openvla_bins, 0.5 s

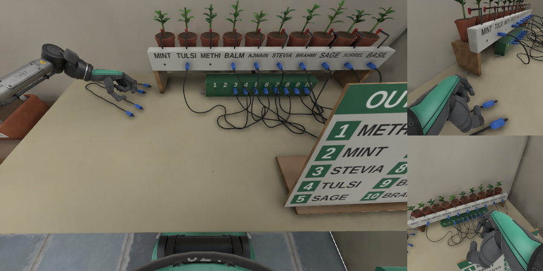R 290 -169 96, -61 27 74, 52 -57 64, 14, tips 17 26 106, 17 68 108, 6 43 74, -10 41 66, -22 39 60. L -292 -154 560, 42 72 55, -55 69 -48, 14, tips 18 -26 106, 17 -67 108, 6 -44 74, -10 -40 66, -21 -39 59. Base. Head 0 43. Camera 409, 0 -57 -82

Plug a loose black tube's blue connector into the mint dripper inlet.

128 128 128 128 128 128 38 128 128 128 128 128 128 128 128 128 128 128 128 128 128 128 143 143 134 128 128 128 37 128 128 128 128 128 128 128 128 128 128 128 128 128 128 128 128 128 128 128 128
